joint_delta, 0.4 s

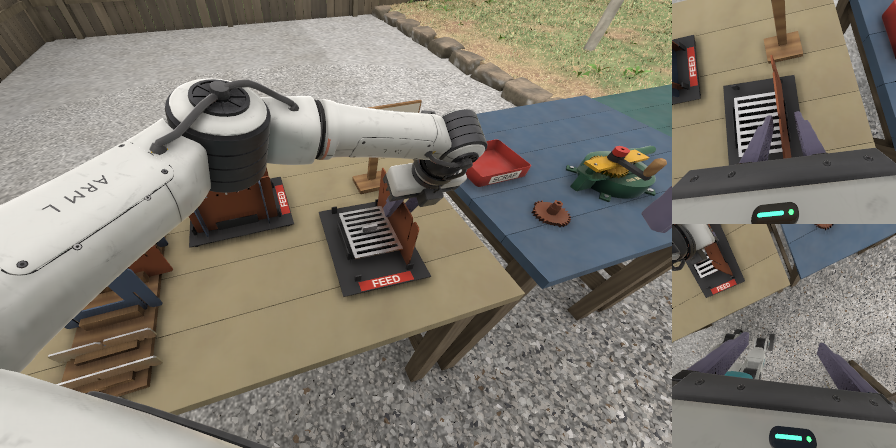R joints -22 134 41 103 -49 90 -142, 394 -286 1169, 0 0 -100, 0 -100 0, 128. L joints 90 -6 -106 54 -105 78 -87, 618 2 905, 36 20 -91, 49 -87 0, 40. Torso joints 386. Head 15 48. Camera 146 20 1353, 65 17 -74, 26 -97 0

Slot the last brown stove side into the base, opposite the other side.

L563520532535533554492500
